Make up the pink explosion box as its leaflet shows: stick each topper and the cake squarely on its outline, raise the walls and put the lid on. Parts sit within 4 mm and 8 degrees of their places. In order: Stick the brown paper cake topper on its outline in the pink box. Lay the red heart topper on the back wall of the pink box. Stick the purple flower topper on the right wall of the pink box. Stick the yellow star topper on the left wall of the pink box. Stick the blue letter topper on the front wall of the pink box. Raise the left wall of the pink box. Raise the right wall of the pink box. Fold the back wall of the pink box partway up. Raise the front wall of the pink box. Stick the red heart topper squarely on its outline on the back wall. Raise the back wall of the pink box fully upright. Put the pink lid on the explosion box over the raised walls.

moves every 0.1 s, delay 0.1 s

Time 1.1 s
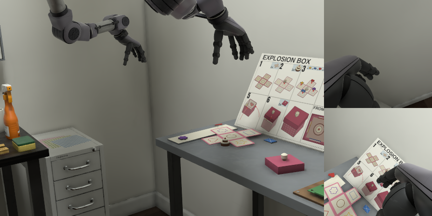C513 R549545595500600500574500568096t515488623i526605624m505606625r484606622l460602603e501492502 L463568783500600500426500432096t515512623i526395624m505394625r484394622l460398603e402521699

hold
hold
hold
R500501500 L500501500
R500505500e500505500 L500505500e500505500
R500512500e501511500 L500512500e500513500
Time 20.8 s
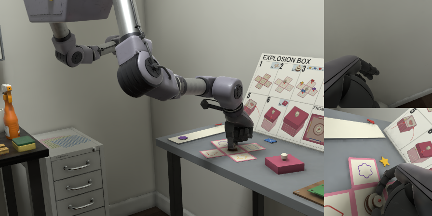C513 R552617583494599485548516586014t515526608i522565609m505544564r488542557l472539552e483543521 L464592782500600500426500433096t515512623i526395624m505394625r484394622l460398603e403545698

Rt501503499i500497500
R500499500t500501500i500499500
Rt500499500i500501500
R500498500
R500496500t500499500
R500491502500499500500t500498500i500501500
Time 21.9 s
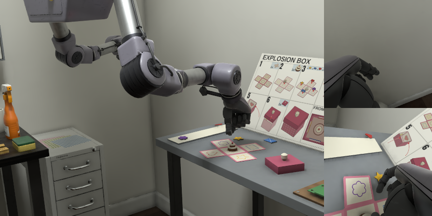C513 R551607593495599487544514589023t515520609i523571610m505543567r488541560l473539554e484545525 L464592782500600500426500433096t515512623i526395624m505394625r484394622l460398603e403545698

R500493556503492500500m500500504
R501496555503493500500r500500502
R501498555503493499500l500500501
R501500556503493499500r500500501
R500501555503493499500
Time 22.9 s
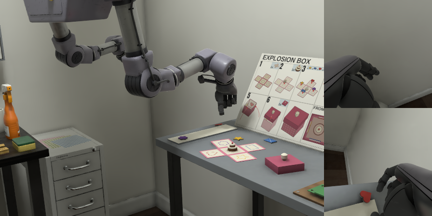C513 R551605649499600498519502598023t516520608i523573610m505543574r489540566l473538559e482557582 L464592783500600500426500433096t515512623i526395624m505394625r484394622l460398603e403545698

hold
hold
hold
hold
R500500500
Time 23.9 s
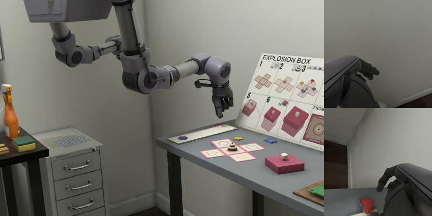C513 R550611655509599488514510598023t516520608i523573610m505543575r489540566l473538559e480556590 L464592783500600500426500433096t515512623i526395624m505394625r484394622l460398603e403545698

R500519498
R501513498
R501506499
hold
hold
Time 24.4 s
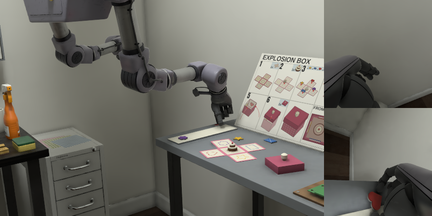C513 R550618654514598483514515598023t516520608i523573610m505543575r489540566l473538559e478555593 L464592782500600500426500433096t515512623i526395624m505394625r484394622l460398603e403545698

Rt500504500i500497500
Rt500505500i500495500
hold
Ri500495500
Rt500501500i500495500
Rt500501500i500495500
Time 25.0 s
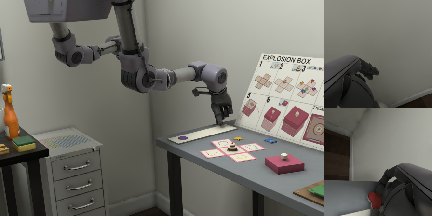C513 R550618654514598483514515598015t516525608i523566610m505543575r489540566l473538559e478555593 L464592782500600500426500433096t515512623i526395624m505394625r484394622l460398603e403545698

Rt500502500i500495500
Rt500499500i500499500
Rt500502499i500497498m500500498r500500499l500500499
Rt501503498m500500497r500500497l500500497
R500499500t501505498i500495498m500500497
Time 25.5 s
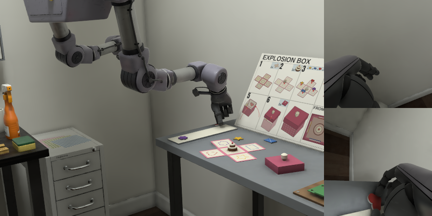C513 R550618654514598483514515598013t516525608i522563610m505543573r489540565l473538559e478555593 L464592782500600500426500433096t515512623i526395624m505394625r484394622l460398603e403545698

R500495500t500504499m500500497r500500497
R498485491501502500500m500500497r500500497l500500498
R495472476502505500500m500500497l500500498
R491470459503508501500m500500497r500500497l500500498
R488477447503510501500m500500497l500501498
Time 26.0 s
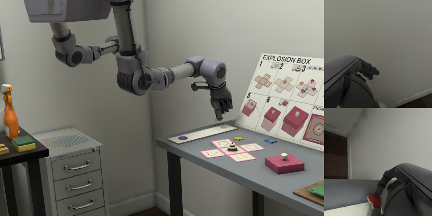C513 R549609648514598484518513597012t515526608i522564610m505543569r489540561l473538555e475556590 L464592783500600500426500433096t515512623i526395624m505394625r484394622l460398603e403545698

R486487442504511502500
R486493440504510502500m500501498r500501498l500501498
R486496439504510502500
R486499440504509502500
R485500439504510502500
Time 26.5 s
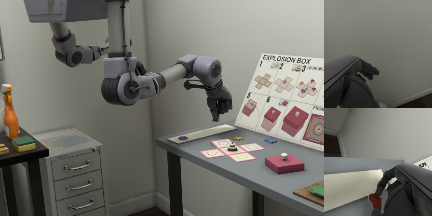C513 R543604618509599489535507593013t515526608i522563610m505544565r488541557l473539552e467558559 L464592782500600500426500433096t515512623i526395624m505394625r484394622l460398603e403545698

R486502439504510502500
R486503439504510502500
R486505439504511502500
R487506445505512503500
R490508455505513503500
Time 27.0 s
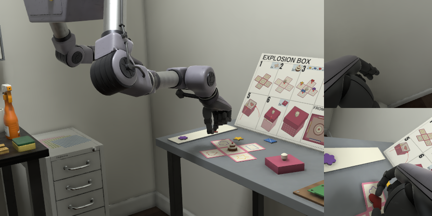C513 R536605587504600495552502585013t515526608i522563610m505544565r488541557l473539552e467540516 L464592782500600500426500433096t515512623i526395624m505394625r484394622l460398603e403545698

R493507471504510503500
R496504487
R500502497501502500500
hold
R500500500
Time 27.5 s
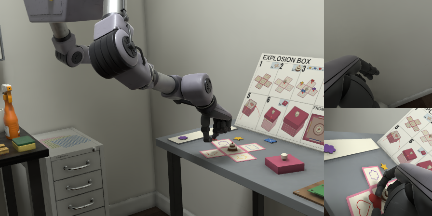C513 R534608577500600500562500579013t515526608i522563610m505544565r488541557l473539552e469527503 L464592783500600500426500433096t515512623i526395624m505394625r484394622l460398603e403545698

hold
R499505501503500497500
R498513501509502491500
R497520500510502489500
R497523500507501492500
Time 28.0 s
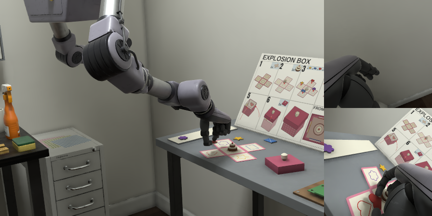C513 R534611577507599508563489577013t515526608i522563610m505544565r488541557l473539552e465529504 L464592782500600500426500433096t515512623i526395624m505394625r484394622l460398603e403545698

R500520501t501503500i500494497m500500499r500501500l500501500
R501514501
R500508500
R499504499500501500500
hold
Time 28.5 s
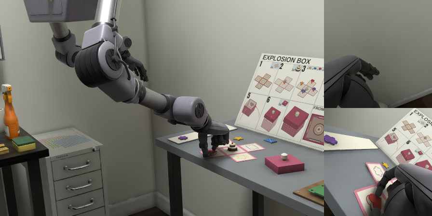C513 R534618578512599512562483577013t516526608i522563610m505544564r488542557l472540552e459534510 L464592782500600500426500433096t515512623i526395624m505394625r484394622l460398603e403545698

hold
R500501500t500502500i499495497
Rt500501500i500498499
R500500500t500499500i500501500
R500499500
R500496500t500498500i500501500
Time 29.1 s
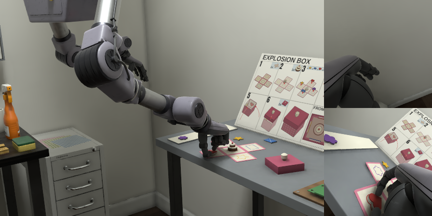C513 R534618578512599511563483576013t516527608i522564610m505544564r488542557l472540552e459534510 L464592782500600500426500433096t515512623i526395624m505394625r484394622l460398603e403545698

R499491502500499500500t500498500i500501500
R495478510499496500500t500497500i500504500m500500501r500500501l500500501
R489467520498493501500t500494501i501507499m500499505r500499504l500499504
R483468533497489501500t500496500m500500506r500498506l500499504
R480477542496486502500t500499501m500500506r500498506l500499504
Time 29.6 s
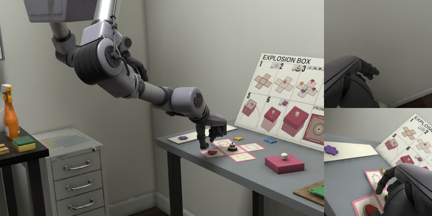C513 R532610582511599511559485579019t516522608i523568610m505544566r488542559l472539554e459531508 L464592782500600500426500433096t515512623i526395624m505394625r484394622l460398603e403545698

R477486549496484503500m500500505r500499504l500499503
R476492549496484503500r500500503l500499503
R476497549495484503500m500500502
R476500549495484504500m500500501
R481503542496483505500
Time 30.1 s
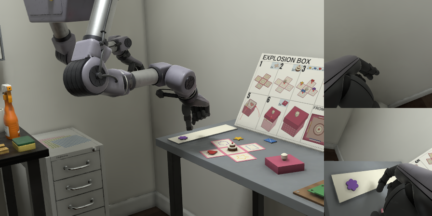C513 R519603604506600505536493593022t516521609i523572610m505544573r489540566l473538559e446545530 L464592782500600500426500433096t515512623i526395624m505394625r484394622l460398603e403545698

R486505531496484505500
R493504516497489503500
R496502507
hold
hold
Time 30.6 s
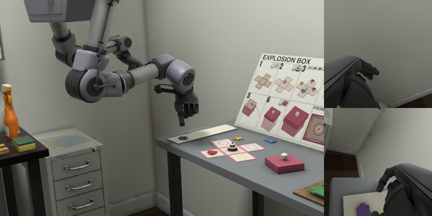C513 R512604617501600500516500599022t516521609i523572610m505544574r489540566l473538559e443552551 L464592783500600500426500433096t515512623i526395624m505394625r484394622l460398603e403545698

R501517499501500501500
R501533497
R501533496
R500523499
R500512500
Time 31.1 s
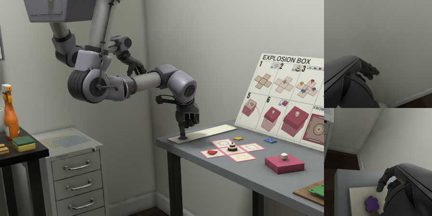C513 R513614616499600500516500599022t516521609i523572610m505544574r489540566l473538559e445552548 L464592782500600500426500433096t515512623i526395624m505394625r484394622l460398603e403545698

hold
hold
hold
Rt500501500i500498500
Rt500505500i500495500
hold
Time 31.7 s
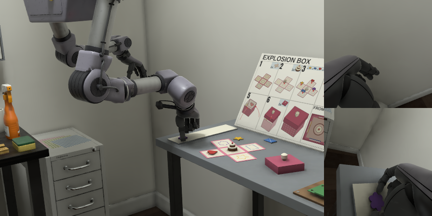C513 R513617616500600500516500599021t516522609i523571609m505544574r489540566l473538559e446552548 L464592782500600500426500433096t515512623i526395624m505394625r484394622l460398603e403545698

Ri500495500
Ri500495500
R500500500i500501500
Rt500502500i500501500
Rt500503500
Rt500503500
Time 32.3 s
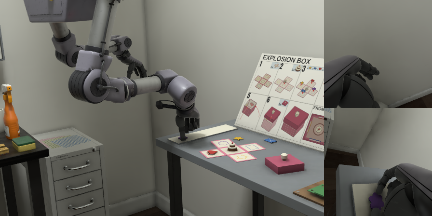C513 R513617616500600500516500599014t516527609i523567610m505544574r489540566l473538559e446552549 L464592782500600500426500433096t515512623i526395624m505394625r484394622l460398603e403545698

Rt500503500
Rt500498499
Rt500501499i500497499m500500499r500500499l500500499
Rm500500497r500500497l500500498
R500496500l500500497
R502490499500499500500m500500497r500500497
R512476494500492500500m500500497r500501498l500501498
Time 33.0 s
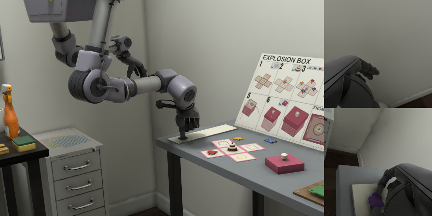C513 R513616616500600500516500599012t515528608i523567610m505544571r489540563l473538557e446552549 L464592782500600500426500433096t515512623i526395624m505394625r484394622l460398603e403545698

R525465488500483500500r500501498
R541468481500475500500
R549483476500471501500l500500499
R554496473500468501500t501502499i500497499m500500499r500500499
R554503473500467501500t501503499l500500499
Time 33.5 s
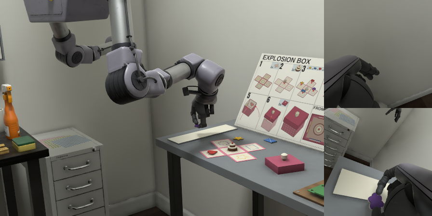C513 R529604608500600500479500598012t515528609i523567610m505544569r488541561l473539555e473550533 L464592782500600500426500433096t515512623i526395624m505394625r484394622l460398603e403545698

R544507479500469500500i500496499m500500498r500500498l500500499
R528509487500474500500t501504498m500501498r500501498l500501498
R513507494500484501500m500501498r500501498
Rm500501498
R501500499m500500499
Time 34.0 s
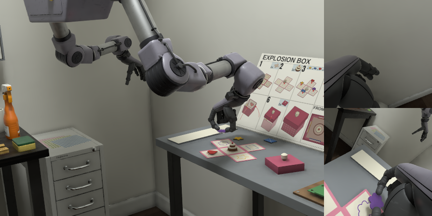C513 R546608601499600500440499580013t516528608i523566610m505545566r488542558l472539553e500546535 L464592783500600500426500433096t515512623i526395624m505394625r484394622l460398603e403545698

Rt500502499i500497498m500499500
R500502500m500499502r500499501l500500501
R500511499500501499500i500497499r500499502l500499501
R500521499i500498499m500500502
R500524499500501499500
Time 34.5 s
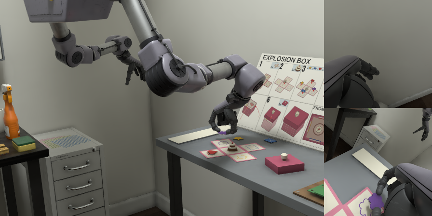C513 R546611601500600500441500581013t515528608i523566610m505544567r488541559l473539554e500547536 L464592782500600500426500433096t515512623i526395624m505394625r484394622l460398603e403545698

R500520500
R500514500
R500509500
R500504500
hold
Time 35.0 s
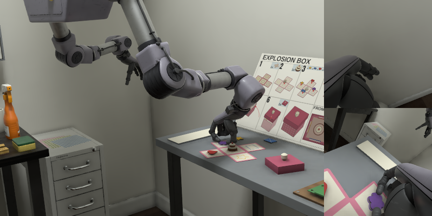C513 R546618601500600500441500581013t515528608i523566609m505544568r488541560l473539554e498549541 L464592782500600500426500433096t515512623i526395624m505394625r484394622l460398603e403545698

hold
Rt500501500i500499500
R500500500t500501500i500500501
Rt500499500i500501500
R500498499
R500496500t500498500i500502500
R501491500500502500500t500496500i500503500m500500501r500500501l500500501
R504479502500509500500t500494500i500504500m500500504r500499503l500499503
R508467505500518500500m500500505r500499504l500499504
